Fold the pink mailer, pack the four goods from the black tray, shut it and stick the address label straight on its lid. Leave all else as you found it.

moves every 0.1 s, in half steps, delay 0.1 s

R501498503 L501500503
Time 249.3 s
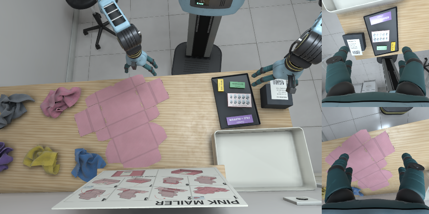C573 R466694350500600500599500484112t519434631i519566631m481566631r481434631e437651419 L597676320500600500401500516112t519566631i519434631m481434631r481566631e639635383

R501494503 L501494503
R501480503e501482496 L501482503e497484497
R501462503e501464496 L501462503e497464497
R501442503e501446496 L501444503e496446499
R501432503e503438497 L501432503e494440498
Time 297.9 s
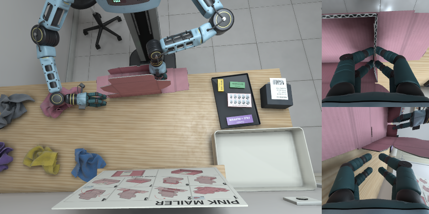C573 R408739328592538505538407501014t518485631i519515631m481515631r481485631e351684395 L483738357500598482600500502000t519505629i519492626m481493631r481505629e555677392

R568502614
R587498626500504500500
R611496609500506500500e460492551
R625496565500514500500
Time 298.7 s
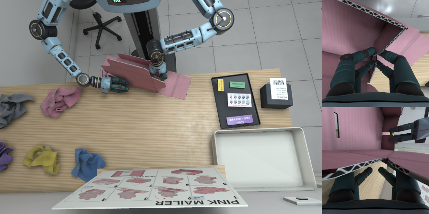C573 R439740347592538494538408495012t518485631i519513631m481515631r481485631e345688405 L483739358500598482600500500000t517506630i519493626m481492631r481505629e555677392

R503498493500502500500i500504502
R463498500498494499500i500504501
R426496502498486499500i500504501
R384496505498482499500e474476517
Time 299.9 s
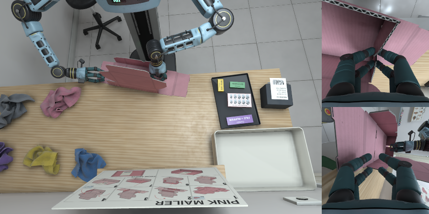C573 R401739372593538503538407502014t518485631i519515631m481515631r481485631e329669425 L483739357500598482600500501000t517505629i519493626m481493631r481505629e555677392

R583508600492498499500 Li499532475m499542463r499461466
R583506514492498499500 Li499532475m499542463r499461466
R558500435e519550463 Lt502472480i499532475m499542463r499461466
R561494386 Li499532475m499542463r499461466
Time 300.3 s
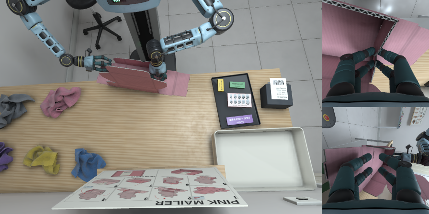C573 R412740380593537502537407506014t518485631i519515631m481515631r481485631e329670427 L483739357500598482600500501000t518505629i519493626m481493631r481505629e555677392

R585492381 Li499532475m499542463r499461466
R619492419499492502500 Li499532475m499542463r499461466
R634496461499484502500 Li499532475m499542463r499461466
R622498502499480502500 Li499533475m499542463r499461466
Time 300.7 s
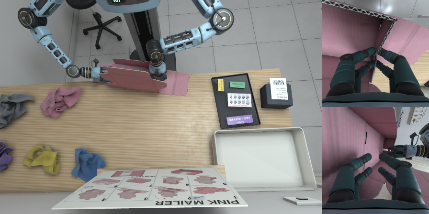C573 R425740365593537505537407507014t518485631i519515631m481515631r481485631e335679418 L483739357500598482600500501000t518505629i519493626m481493631r481505629e555677392

R596500524499480502500 Li499533474m499542463r499461465
R559500526499486502500 Li499533474m499542463r499462466
R531500519 Li498533474m499542463r499462466
Li498533474m499542463r499462466
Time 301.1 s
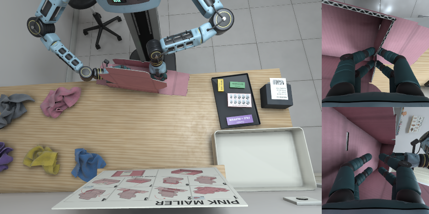C573 R439740367591538514536408511014t518485631i519515631m481515631r481485631e342686410 L483739357500598482600500501000t518505629i519493626m481493631r481505629e555677392

Li498533474m499542463r499461466
Li498533474m499542463r499461466
Li498533474m499542463r499461466
Li498533474m498542463r498462466
Li498533474m498542463r498462466
Li498533474m498542463r498462466
Li498533474m498542463r498462466
R502500501 Li498533474m498542463r498462466
Li498533474m498542463r498462466
Li498533474m498542463r498462466
R502498501 Li498533474m498542463r498462466
Li498533474m498542463r498462466
Li498533474m498542463r498462466
Li498533474m498542464r498462466
R488500502e494490500 Li498533474m498542464r498462466
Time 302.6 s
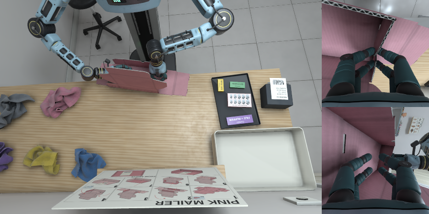C573 R440740368591538515537408511014t518485631i519515631m481515631r481485631e342686410 L483739357500598482600500501000t518505629i519493626m481493631r481505629e555677392

R465498501502504501500 Lt502472480i498533474m498542464r498462466
R432498498504510501500 Li498533474m498542464r498462466
R398496498506516500500 Li498533474m498542464r498462466
R374496501507520499500 Li498533474m498542464r498462466
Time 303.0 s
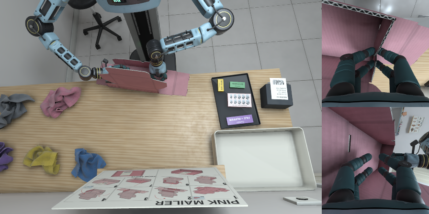C573 R436739368591538513537408510014t518485631i519515631m481515631r481485631e340684411 L483739357500598482600500501000t519506629i519493626m481493631r481505629e555677392

R363492509506522496500 Li498533474m498542464r498462466
R373490520505522493500 Li498533474m498542464r498462466
R401490527503520493500 Li498533474m498542464r498462466
R426490533501516492500 Li498533474m498542464r498462466
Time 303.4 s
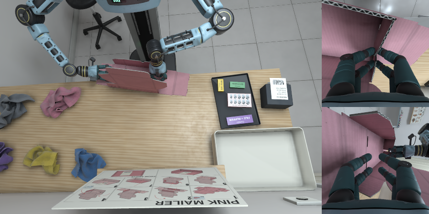C573 R415738368593537504537407502014t518485631i519515631m481515631r481485631e332675421 L483739357500598482600500501000t519506630i519493626m481493631r481505629e555677392

R443490533499514491500 Li498533474m498542464r498462466
R447490535499514491500e486466535 Li498533474m498542464r498462466
R459494533499514491500e491484544 Li498533474m498542464r498462466
R466500531499514491500e495502554 Li498533474m498542464r498462466
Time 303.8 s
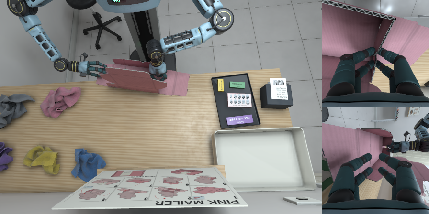C573 R402737374595532494532405498014t518485631i519515631m481515631r481485631e328667430 L483739357500598482600500501000t519506630i519493626m481493631r481505629e555677392

R473504530499514491500e500516558 Li498533474m498542464r498462466
R473504530499516491500e502516559 Li498533474m498542464r498462466
R473504530499516491500e503512557 Li498533473m498542464r498462466
R475504531499516493500e505512556 Li498533473m498542464r498462466
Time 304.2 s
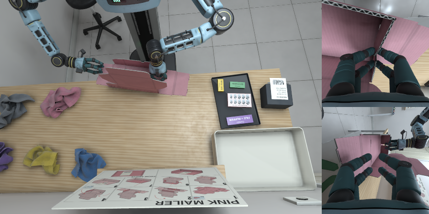C573 R398737378595527486527404497014t518485631i519515631m481515631r481485631e328668439 L483739357500598482600500501000t519506630i519493626m481493631r481505629e555677392

R475508531499516493500e507512557 Li498533473m498542464r498462466
R474536537498522488500e526550580 Li498533473m498542464r498462466
R475572542497528486500e552590596 Li498533473m498542464r498462466
R482606534496524488500e576626584 Li498533473m498542464r498462466
